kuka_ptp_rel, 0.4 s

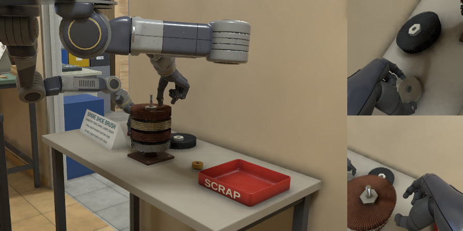R joints 34 87 -97 113 47 -63 95, 470 -9 217, 0 34 -94, 100 2 0, 22, tips 15 21 124, 15 73 125, 6 43 75, -10 40 66, -21 39 60. L joints 58 46 -76 68 61 -51 -28, 570 284 14, 1 0 -100, -88 48 0, 32, tips 15 -15 124, 15 -79 125, 6 -45 63, -10 -43 56, -22 -42 51. Torso joints 605. Base. Camera -326 -976 473, 63 74 -23, 76 -64 2

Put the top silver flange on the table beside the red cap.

R: PTP_REL {A1 0.09, A2 0.00, A3 0.00, A4 0.16, A5 -0.07, A6 -0.04, A7 0.08}
R: GRIP(22.6)
L: PTP_REL {A1 0.77, A2 1.67, A3 0.84, A4 3.81, A5 -0.62, A6 -3.39, A7 2.92}
L: GRIP(50.1)
L: SET_thumb({thumb_x 0.0, thumb_y 13.7, thumb_z -0.1})
L: SET_index({index_x 0.0, index_y -12.5, index_z 0.0})
L: SET_middle({middle_x 0.0, middle_y 0.1, middle_z 6.0})
L: SET_ring({ring_x 0.1, ring_y 2.2, ring_z 5.1})
L: SET_little({little_x 0.6, little_y 3.0, little_z 3.1})
